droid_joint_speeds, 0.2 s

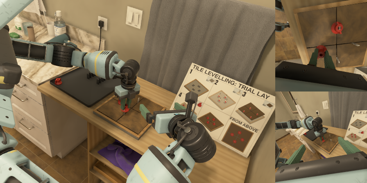R joints 69 52 -14 86 -60 84 -50, 541 -314 324, 23 92 -31, 97 -26 -4, 110. L joints 97 -6 -70 46 -116 94 144, 594 -24 81, 0 0 -100, 100 10 0, 20. Torso joints 443. Base. Camera 168 -695 752, 47 66 -59, 85 -50 13

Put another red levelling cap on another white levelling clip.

[0.00, 0.00, 0.00, 0.01, 0.00, 0.00, 0.01, 0.00, -0.04, 0.03, -0.01, 0.02, -0.02, -0.04, 0.04, 1.00, 0.000, 0.000, 0.000, 0.00]
